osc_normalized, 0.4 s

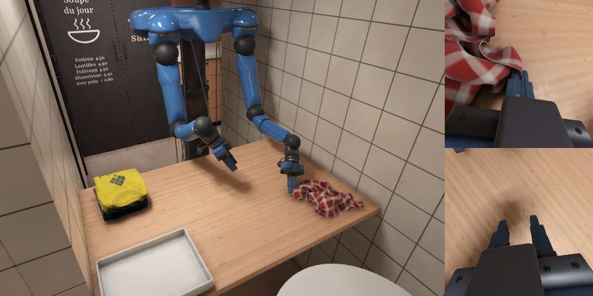R 536 -105 144, 29 49 -82, 88 -48 3, 36. L 679 119 23, 59 -39 -71, -34 -92 22, 2. Base. Camera 1381 -620 829, -75 41 -52, 47 88 1

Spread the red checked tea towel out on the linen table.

[-0.007, -0.016, 0.004, 0.000, 0.000, 0.000, 0.23, -0.005, -0.001, 0.041, 0.000, 0.000, 0.000, 1.00, 0.000, 0.000, 0.000]
